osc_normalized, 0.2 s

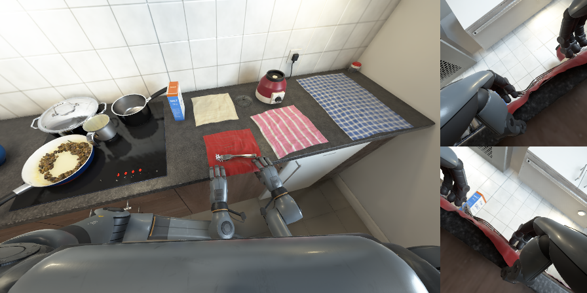R 436 -181 896, 77 27 -58, 55 18 82, 46, tips 17 15 123, 26 78 125, 6 78 125, -15 78 121. L 403 -10 896, 82 7 -57, -57 -4 -82, 47, tips 16 -15 124, 26 -78 125, 6 -78 125, -15 -78 121. Base. Head -2 55. Camera 122 -2 1520, 57 -2 -82, -3 -100 0

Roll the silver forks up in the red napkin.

[0.011, 0.003, 0.000, 0.000, 0.000, 0.000, 0.15, 0.000, 0.025, 0.000, 0.000, -0.013, 0.000, 0.000, -0.013, 0.000, 0.001, -0.019, 0.000, 0.007, 0.001, 0.006, 0.000, 0.000, 0.000, 0.14, 0.007, -0.022, 0.000, 0.000, 0.013, 0.000, 0.000, 0.012, 0.000, 0.000, 0.013, 0.000, 0.000, 0.000, 0.000, 0.000, 0.000]
